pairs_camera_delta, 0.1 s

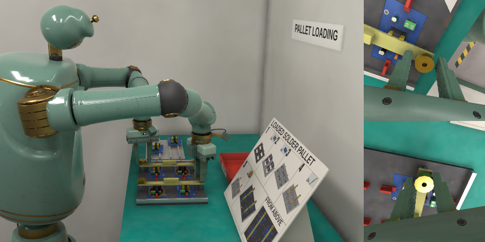R 61 182 1353, -1 96 28, 48 25 -84, 25. L -142 142 1494, -1 96 28, -96 7 -26, 34. Base. Camera 611, 1 -96 -28

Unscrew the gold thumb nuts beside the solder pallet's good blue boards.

R: position x=+0 y=+0 z=+0 grip=-25 | L: position x=+0 y=+0 z=-1 rotation rx=+0.1 ry=-8.2 rz=-2.3 grip=-34 | base forward=+0 left=+0 turn_left=+0.0
